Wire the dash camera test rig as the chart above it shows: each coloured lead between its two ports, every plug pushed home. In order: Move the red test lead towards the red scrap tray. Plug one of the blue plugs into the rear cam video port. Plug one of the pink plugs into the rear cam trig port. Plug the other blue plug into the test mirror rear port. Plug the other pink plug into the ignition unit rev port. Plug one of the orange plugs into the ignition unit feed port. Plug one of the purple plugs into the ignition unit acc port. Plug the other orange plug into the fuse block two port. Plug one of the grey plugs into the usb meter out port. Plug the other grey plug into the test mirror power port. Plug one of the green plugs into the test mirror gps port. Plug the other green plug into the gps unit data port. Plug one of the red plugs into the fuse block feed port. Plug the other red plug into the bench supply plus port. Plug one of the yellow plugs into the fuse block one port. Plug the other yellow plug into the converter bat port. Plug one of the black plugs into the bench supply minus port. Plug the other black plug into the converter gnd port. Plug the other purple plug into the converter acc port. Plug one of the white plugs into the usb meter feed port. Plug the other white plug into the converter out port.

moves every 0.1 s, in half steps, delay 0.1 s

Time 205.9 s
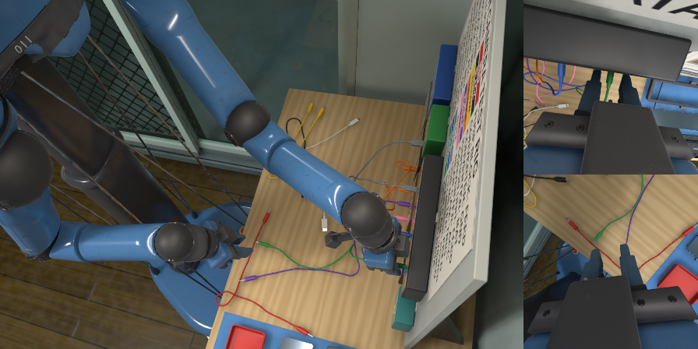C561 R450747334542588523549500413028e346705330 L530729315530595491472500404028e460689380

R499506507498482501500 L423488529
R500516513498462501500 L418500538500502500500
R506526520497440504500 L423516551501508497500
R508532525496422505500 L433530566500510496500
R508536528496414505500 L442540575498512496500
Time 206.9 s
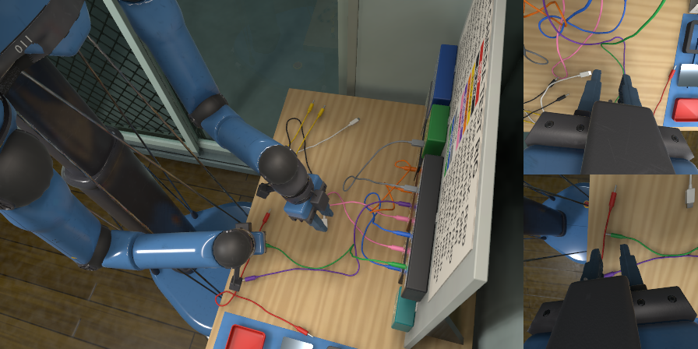C561 R452762344494592540599500515028e378715325 L495740347535592483456500410028e426714418

R508538516494410497500 L447540577497514495500
R511538517494410497500 L447540577497512495500
R510542515496414497500 L446540575497512495500
R508546512499424498500 L448540574497512495500
R505552506499448498500 L448538574498512496500
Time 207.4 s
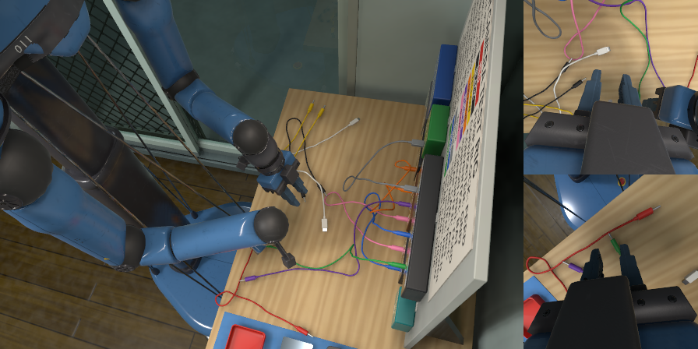C561 R455774348470594519555500584028e394715326 L480751368537590476445500416028e405713443

R504556503499472498500 L449536571498512496500
R502548499501488497500 L455532561495510496500
R500536500 L463528551496510497500
R500528500 L472520537499508498500
R500522500 L482514525499504498500
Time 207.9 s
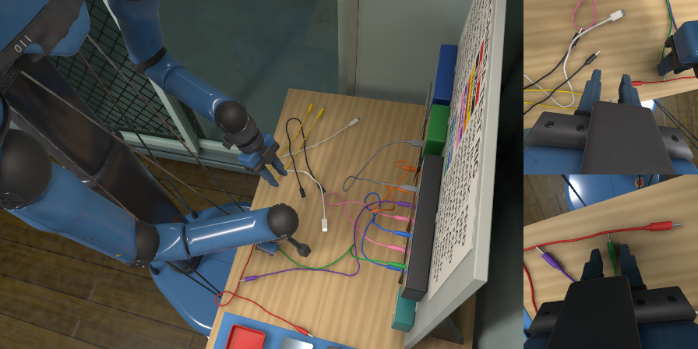C561 R455786349468594513537500593028e397714327 L468760385536588470437500422028e386705456

R502512499 L491508514
hold
hold
hold
R498500501500500500472
hold
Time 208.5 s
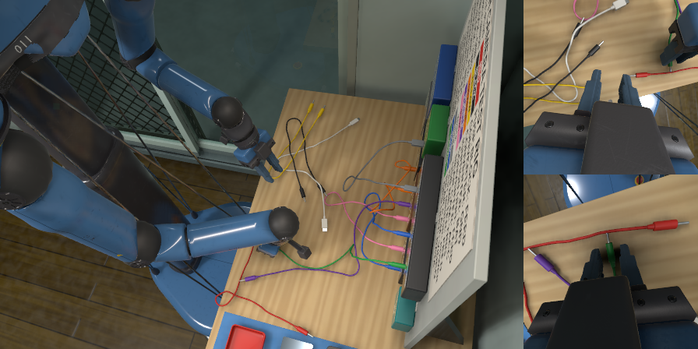C561 R456789349469594513537500593028e398714327 L467761387537588469436500423028e384704457

hold
hold
hold
hold
hold
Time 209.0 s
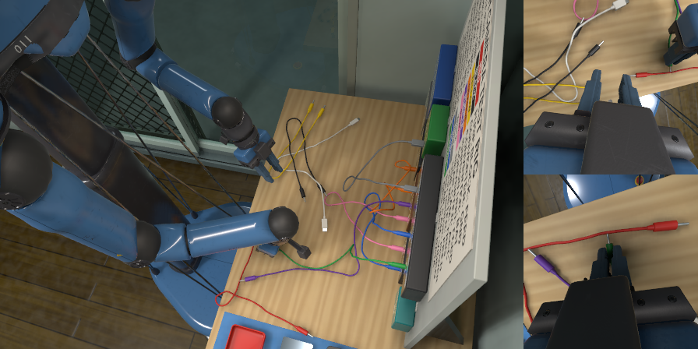C561 R455789349468594513537500593009e397714327 L467761387537588469436500423028e384704457

hold
R500476500
R502448499500504500500
R501426497499520498500
R500416496497538499500
R500424491496562497500
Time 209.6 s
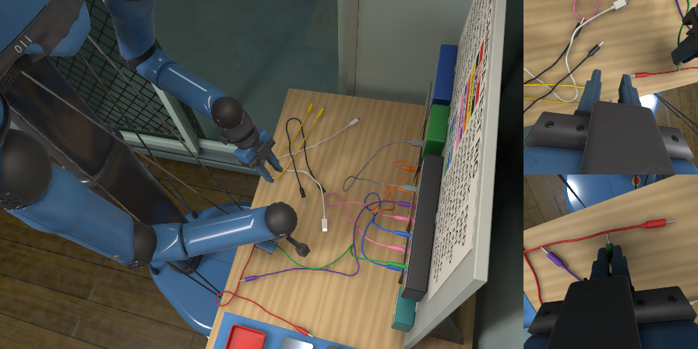C561 R456776348471595516547500588009e393715326 L467761387537588469436500423028e384704457

R503438487496582497500
R503448485496590497500
R505450484495592498500
R506452481496592500500
R508454476498592501500
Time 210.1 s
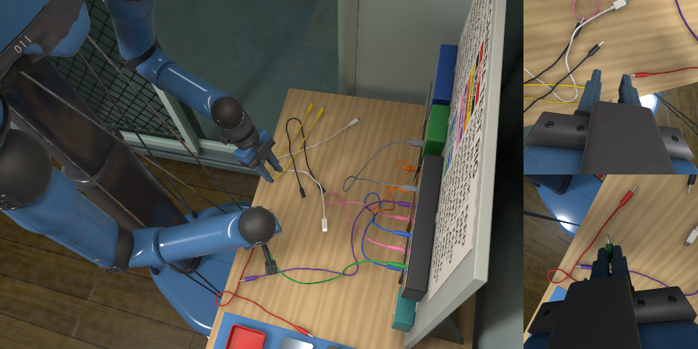C561 R457760344492596527596500529009e382715325 L467761387537588469436500423028e384704457

R511460469500592500500
R517466464500592500500
R523472457502592499500
R526478450502592499500
R528486445503590496500
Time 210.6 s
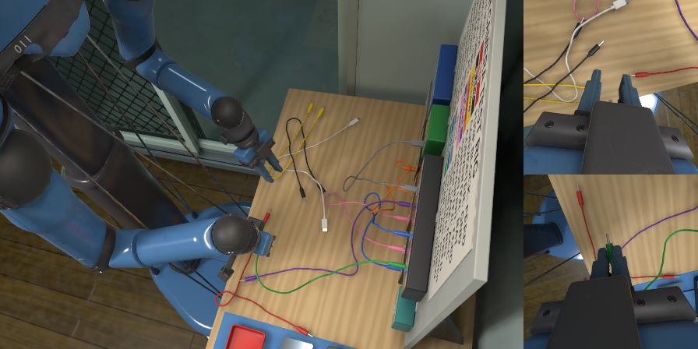C561 R461750334516596524583501444009e375714326 L467761387537588469436500423028e384704457

R532492441503592496500
R539498437501592497500
R555504436500590496500
R577518440500580496500
R596532446499568498500 L500500500
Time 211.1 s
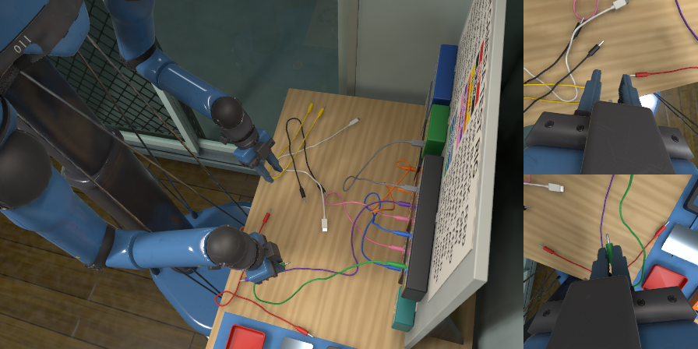C561 R473750318532595504512500401009e380715326 L466761387537588469436500423028e384704457

R604540458499548498500
R603542469499530498500
R600542475499520498500
R595536478499514498500
R588530479500510500500
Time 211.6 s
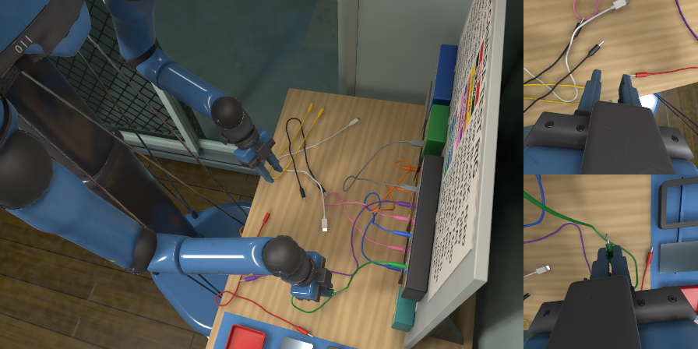C561 R501761307532594492476500403009e405713322 L467761387537588469436500423028e384704457

R584524479500506500500
R573518480
R559512483500502500500
R542508490
R530504493
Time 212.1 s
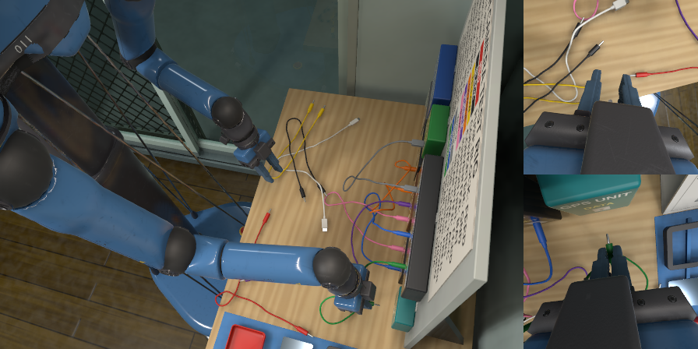C561 R521767302532594490471500404009e424707319 L467761387537588469436500423028e384704457

R522504495499498498500
R516502496
R508500498
hold
R500500500
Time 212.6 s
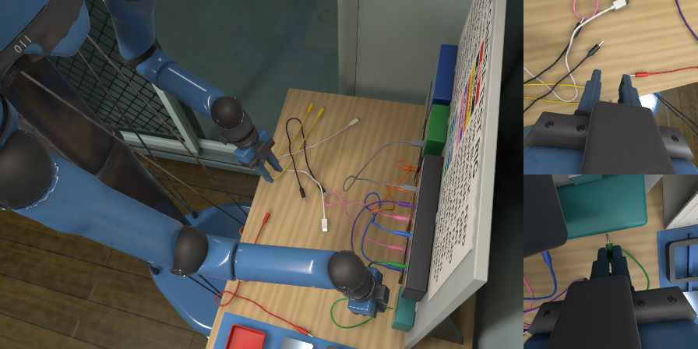C561 R525767301533594490471500404009e428705319 L466761387537588469436500423028e384704457

hold
hold
hold
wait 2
R502498499
R504498498
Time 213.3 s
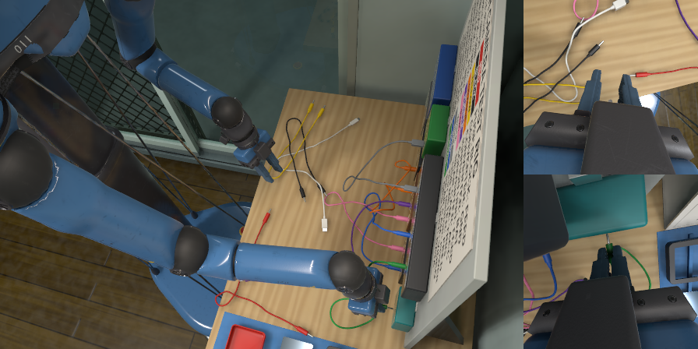C561 R525767301533594490472500404009e428705319 L466761387537588469436500423028e384704457

R506500499
R508500498
R510500497
R512498496
R513498495
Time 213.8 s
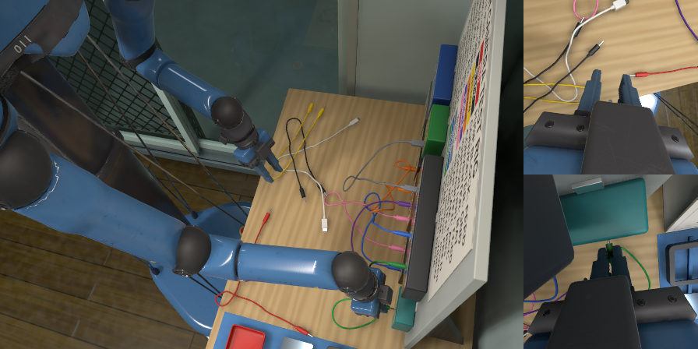C561 R527767300532594490472500404009e430704318 L466761387537588469436500423028e384704457

R518498495
R516498496
R518496495
R521496493
R525496492
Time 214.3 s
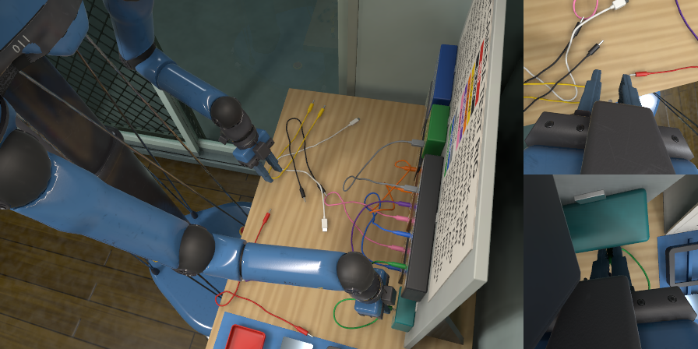C561 R528767300531595491472500404009e433702318 L466761387537588469436500423028e384704457

R527496491
R525496492
R531494491
R535494489
R505504497500500500500
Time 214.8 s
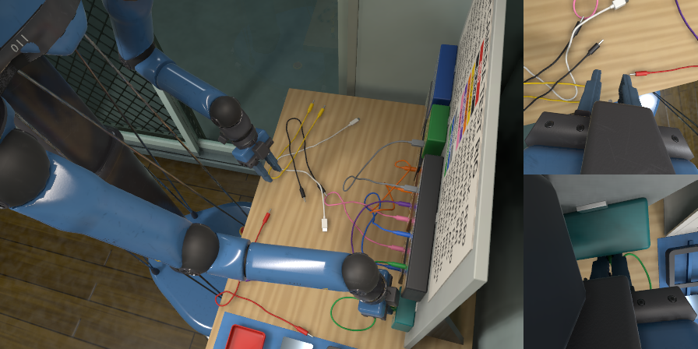C561 R530767299529595491472500404009e436700317 L466761388537588469436500423028e384704457

R504506498500500500500
hold
hold
hold
hold
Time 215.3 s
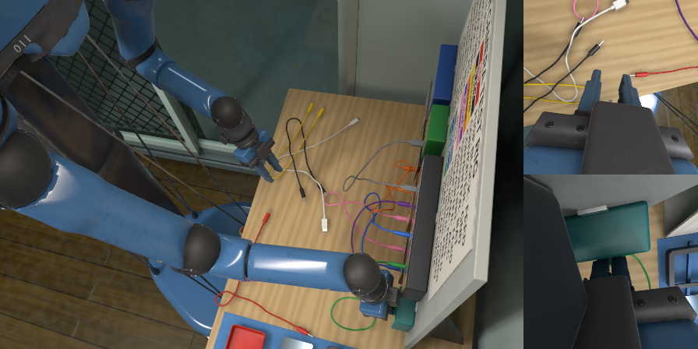C561 R530767299529595491472500404009e435701317 L466761388537588469436500423028e384704457

R504502498
hold
hold
hold
hold
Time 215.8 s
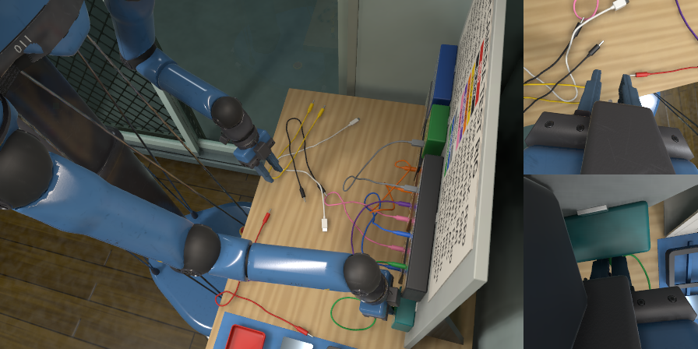C561 R530767299529595491472500404009e435701317 L466761387537588469436500423028e384704457

R500500500
hold
hold
hold
hold
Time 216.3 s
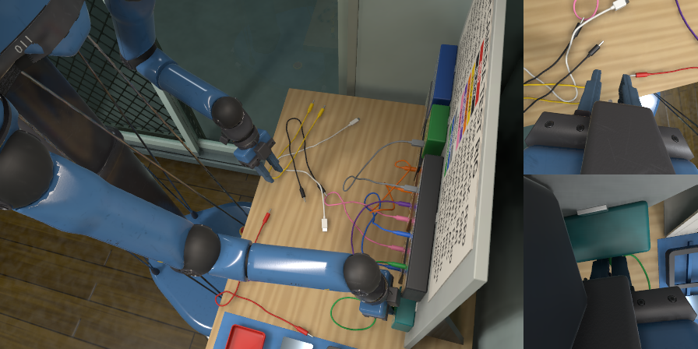C561 R530767299529595491472500404009e434701317 L466761387537588469436500423028e384704457

hold
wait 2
R500500500500500500519
R502502499
R502504499
hold
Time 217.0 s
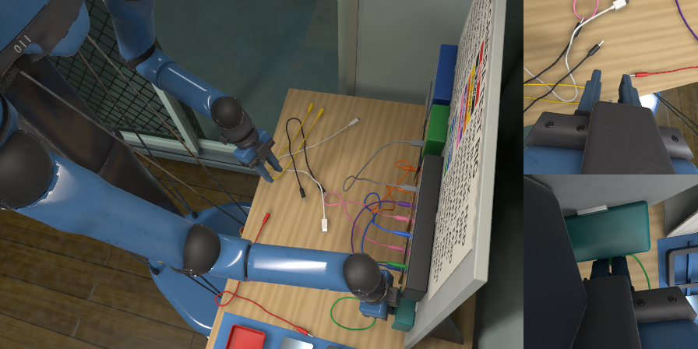C561 R530768299529595491472500404011e435701317 L466761387537588469436500423028e384703457

hold
hold
hold
hold
R496488500 L498502496500492500500
R484474504 L498504492501482502500
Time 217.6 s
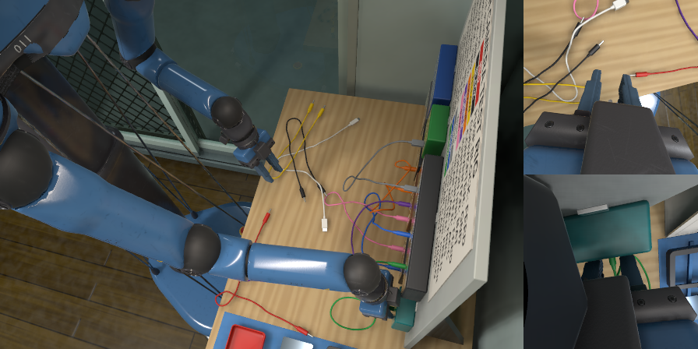C561 R530768299529595491472500404028e434701317 L466761387537588470437500422028e385704458

R463468510 L496506488501470502500
R443468516500496500500 L495508487502460504500
R434468516499488498500 L492512484503450505500
R429466512500478496500 L492514480503442505500
R428460508499470494500 L490516476503432505500
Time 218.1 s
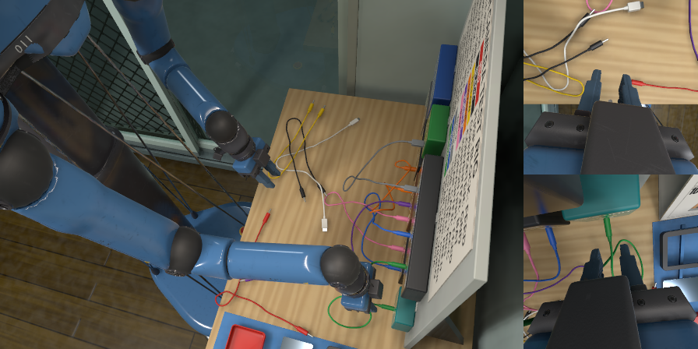C561 R517759303531595493478500402028e418709320 L465764384542590486469500405028e401708459

R425456507498464492500 L488518472502424508500
R420452510500460491500 L486518469500418509500
R413446511502456490500 L484520468497412508500
R407440512502454490500 L481520467496410509500
R405440513503452489500 L478522466495414507500
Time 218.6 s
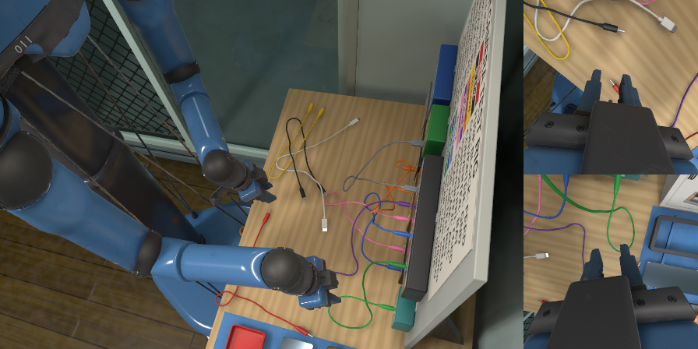C561 R495745305540592506514500401028e395715323 L461769376535592516543500410028e414714439

R412446512503456489500 L478528466496418505500
R425454512503464492500 L480538470497428504500
R446466510502472495500 L486548478499452503500
R467478506503480496500 L492552488500476500500
R483490502 L496546497498490501500
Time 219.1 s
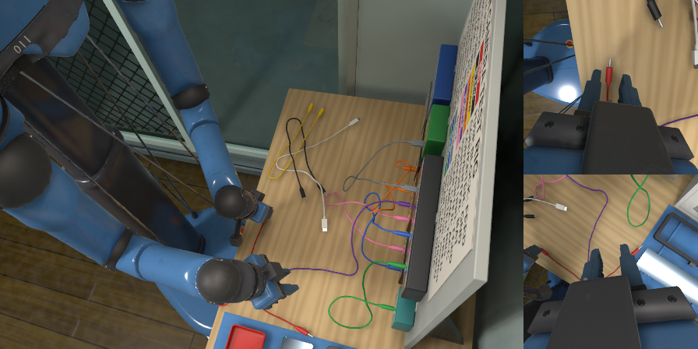C561 R475732308543588522546499411028e384715326 L456780368517594531588500452028e420715424

R494498501 L500536500
L500528500
L500522500
L500512500
hold
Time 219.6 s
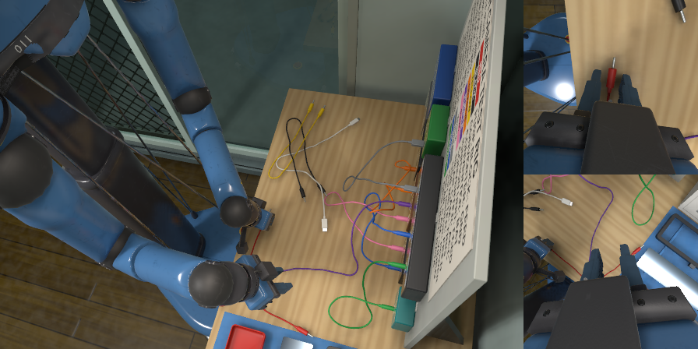C561 R473732308542588523548500412028e384715326 L456789368515594530589500454028e420715423

hold
hold
L500500500500500500472
hold
L500498500
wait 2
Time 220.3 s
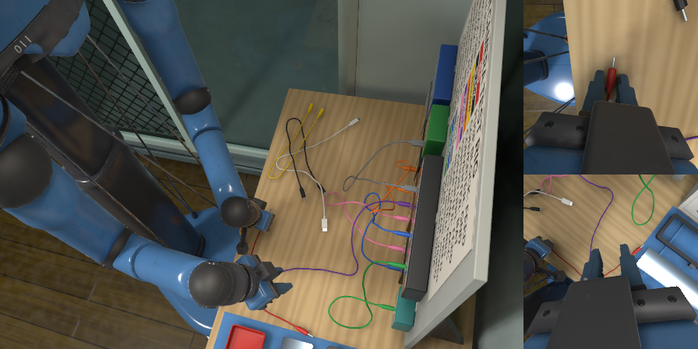C561 R474732308542588523548500412028e384715326 L456789368515594530589500454011e420715423

hold
hold
hold
L499474498
L501446497500504500500
L509424495496522502500
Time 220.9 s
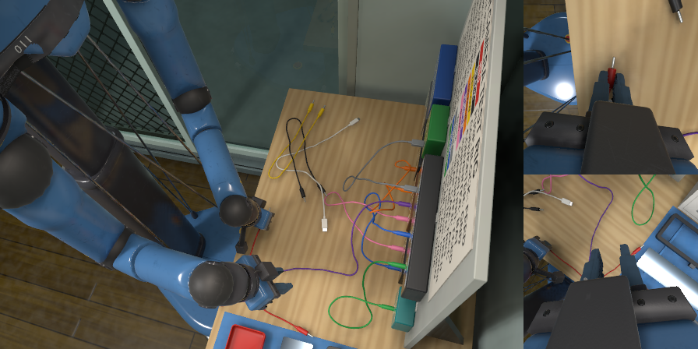C561 R474732308542588523548500412028e384715326 L456783367516594530588500453011e420715424

L516412492496544505500
L525418487492566506500
L529430483493580508500
L528436476496588509500
L526436471497590508500
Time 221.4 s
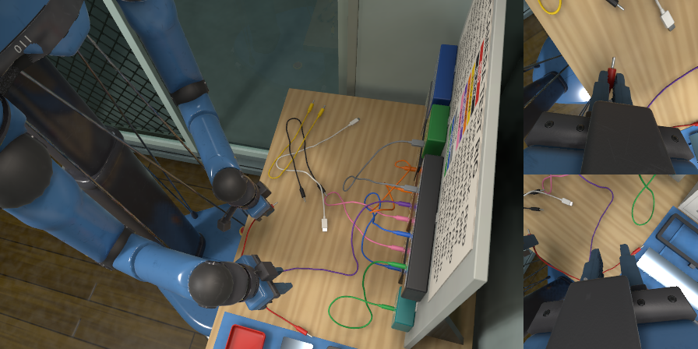C561 R473732308542588523548500412028e384715326 L462762363522597511543501410011e418715429

L522430464497590504500
L522422459500590500500
L534410466500584496500
L549402481497572490500
L567410513496546484500
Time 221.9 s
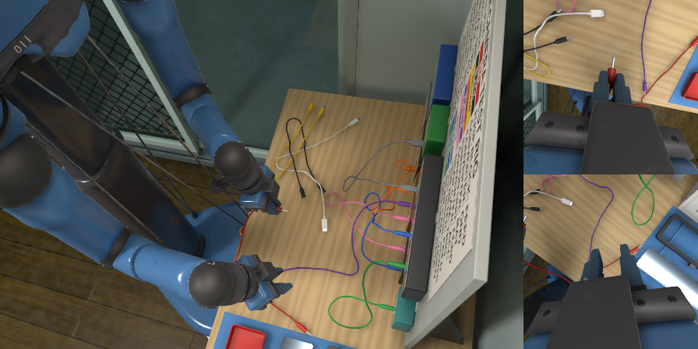C561 R473732308542588523548500412028e384715326 L471739355525596490465499406011e421715424

L579426545494520480500
L579458579494502483500
L570492601495494487500
L557518610497488490500
L549532612498486492500
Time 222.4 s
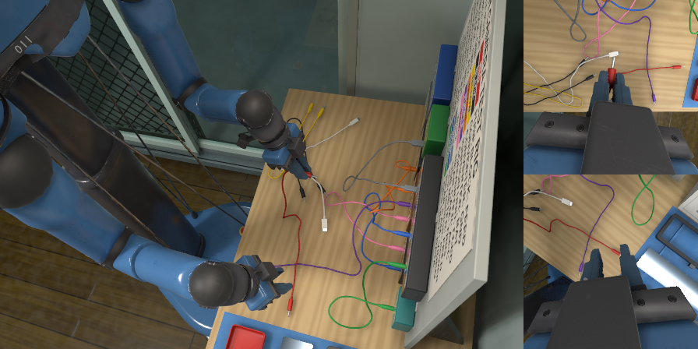C561 R474732308542588523548500412028e384715326 L491730376536592484461500408011e416715430

L543538609500486496500
L541538605501486497500
L547542600502486499500
L556548595503488501500
L568556584501490502500
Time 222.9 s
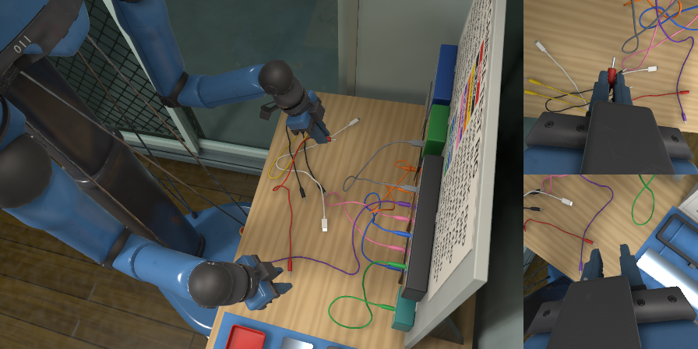C561 R473732308542588523548500412028e384715326 L504741404540591488471500404011e409715431

L581562571502492504500
L589564546503496505500
L591562523503500505500
L590558508503502505500
L587552498503502505500
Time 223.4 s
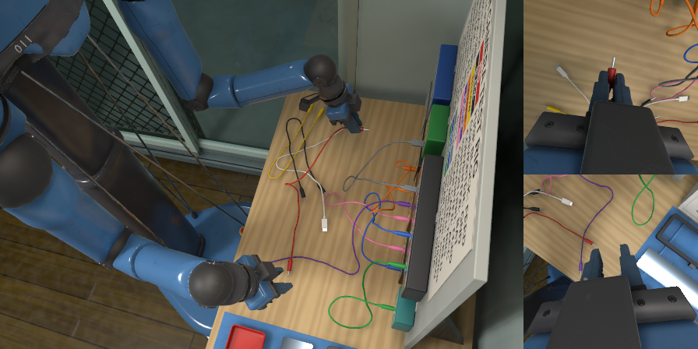C561 R474732308542588523548500412028e384715326 L529757415536593490473500404011e429714427

L584544488
L581538483502500504500
L571528481
L561518482
L546510485
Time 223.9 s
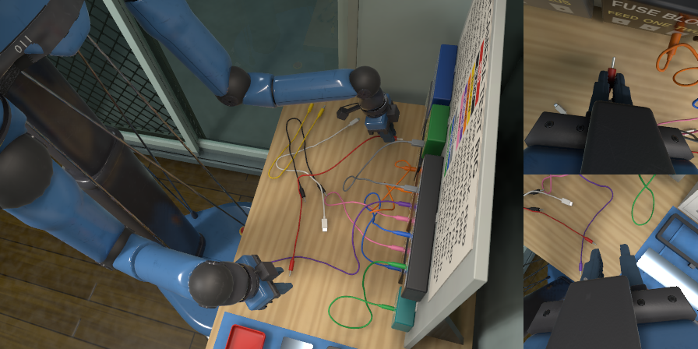C561 R474732308542588523548500412028e384715326 L549766411533594491472501404011e450709425

L535506489
L525504492
L517502494
L510500497
hold
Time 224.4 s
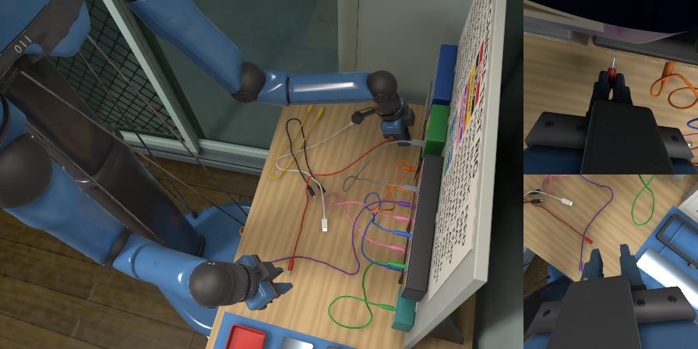C561 R474732308542588523548500412028e384715326 L556767409533594491472501404011e457706424

hold
hold
hold
hold
L498500501
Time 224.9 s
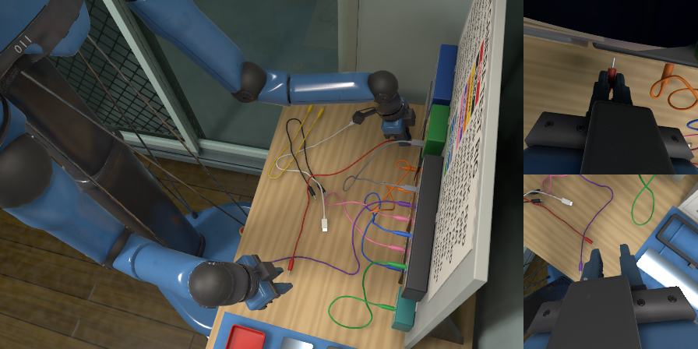C561 R474732308542588523548500412028e384715326 L556767409533594491472501404011e457706424

hold
hold
hold
L502500499498502501500
L504502498
L508502498
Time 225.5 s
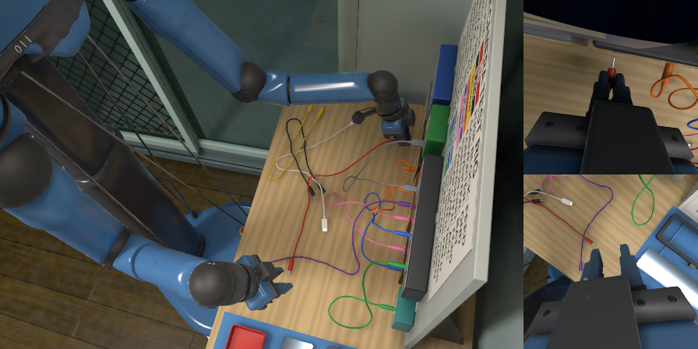C561 R474732308542588523548500412028e384715326 L556767409533594490471500404011e458706424

L510500497
L510498497
L510498497
L512498496500500500500
L513498495
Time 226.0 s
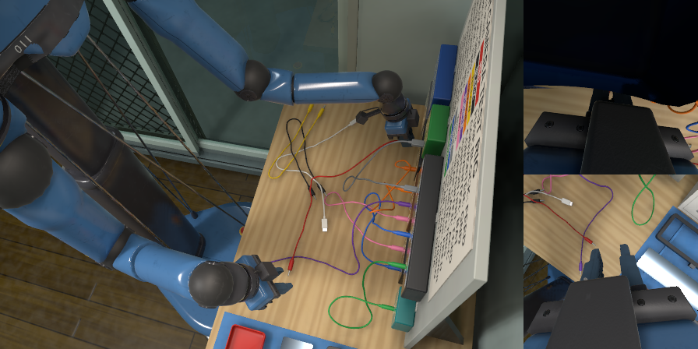C561 R473732308542588523548500412028e384715326 L558767408532594490471500404011e461704423

L516498496
L516496496
L515496494
L520496494
L521496493
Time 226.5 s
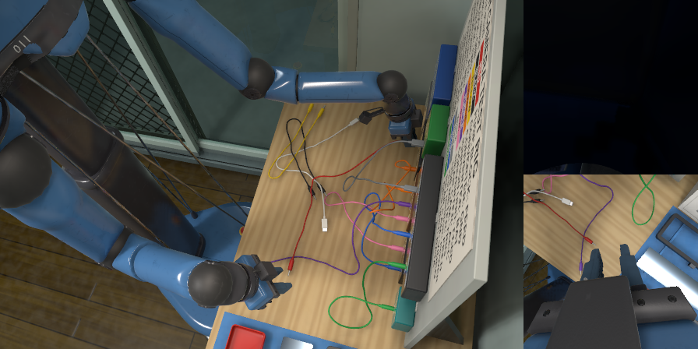C561 R473732308542588523548500412028e384715326 L560767408531595490471500404011e464702423

L526496493
L525496492
L525494492
L531494491
L504504498500500500500
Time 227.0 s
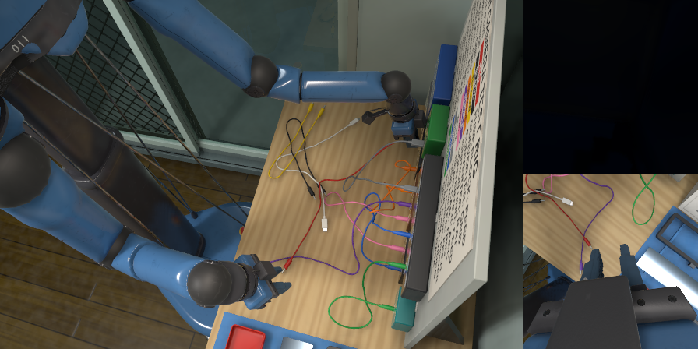C561 R473731309543588523548500412028e384715326 L561767407529595491471500404011e467701422

hold
hold
hold
L504502498
hold
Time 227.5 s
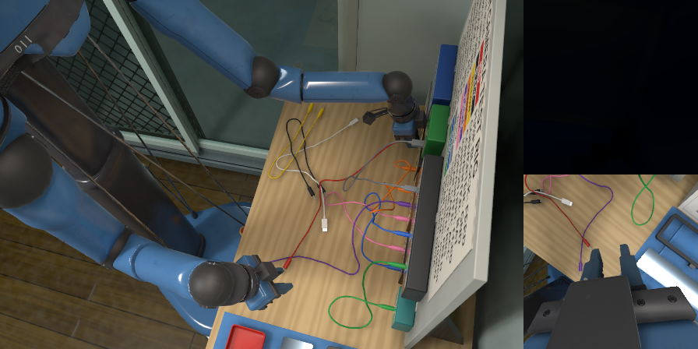C561 R473732308542588523548500412028e384715326 L561768407529595491472500404011e466701422

L504502498500500500517
hold
hold
hold
hold
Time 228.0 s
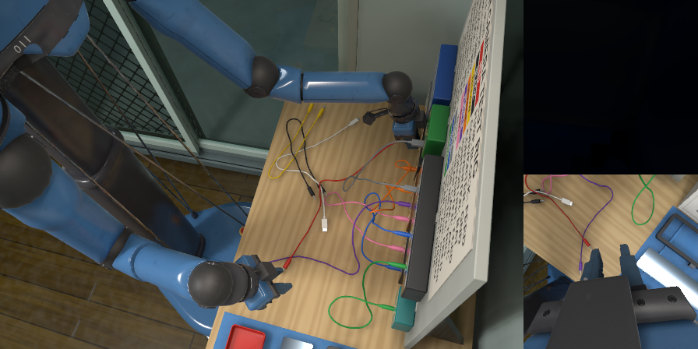C561 R473732308542588523548500412028e384715326 L562768407529595491472500404027e466701422

hold
hold
L500498500
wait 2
L492486502500500500507
L480472506
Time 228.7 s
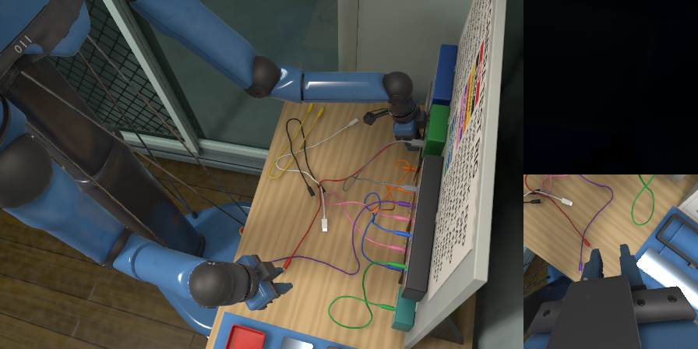C561 R474732308542588523548500412028e384715326 L561767407529595491472500404028e465702422

L462468513
L440470520
L423474526
L415478532
L407478534
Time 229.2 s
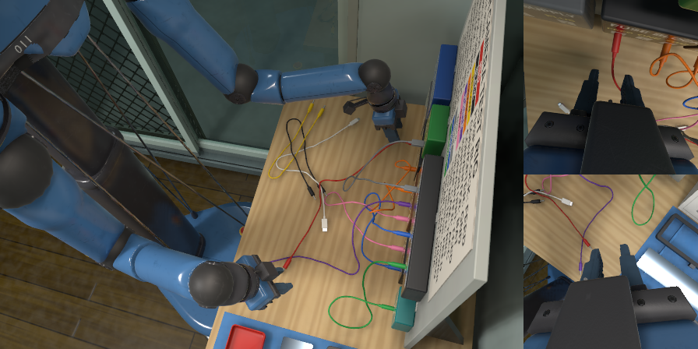C561 R474732308542588523548500412028e384715326 L545759413530595491472500404035e448710426

L400478529500504500500
L392482504500518500500
L389492472500534500500
L403506433500550500500
L420518402498564501500
